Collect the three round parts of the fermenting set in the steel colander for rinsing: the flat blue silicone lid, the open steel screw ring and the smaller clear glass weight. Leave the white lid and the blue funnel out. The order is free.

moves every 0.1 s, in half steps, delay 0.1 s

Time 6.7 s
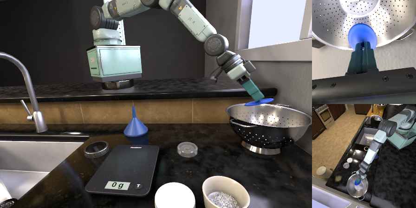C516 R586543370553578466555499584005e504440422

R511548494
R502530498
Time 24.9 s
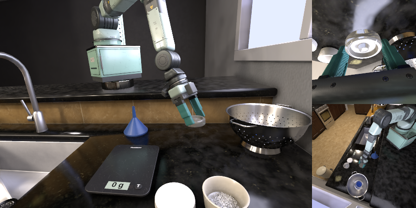C516 R534555370537587467566500575069e492430412

R604444503494494491500
R614450502492494491500
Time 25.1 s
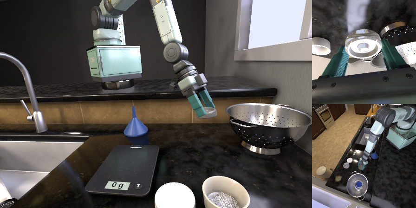C516 R544548370540585466565500576069e495426415

R613466496492494491500
R619474497492494491500
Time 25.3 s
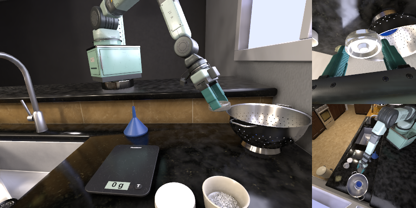C516 R556544370543583465563500578069e498425419

R615488493494494491500
R615500495494494491500
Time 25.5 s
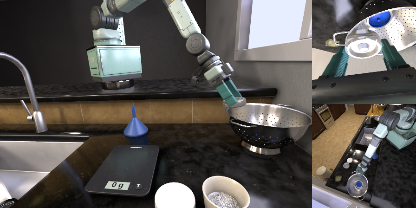C516 R568541369546581464561500579069e502428422

R595520495495496493500
R577534498495496493500
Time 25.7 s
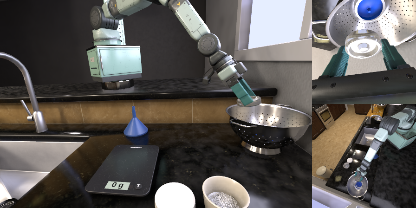C516 R579542369549579464560500580069e504435424

R546544496
R524542496497498496500
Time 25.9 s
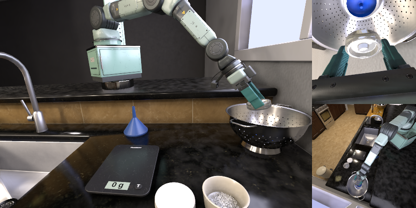C516 R587546369551577463559500581069e507444426

R508526497
R502512500
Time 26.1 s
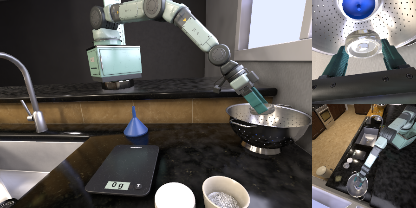C516 R588550368552577463558500581069e507451426

hold
hold
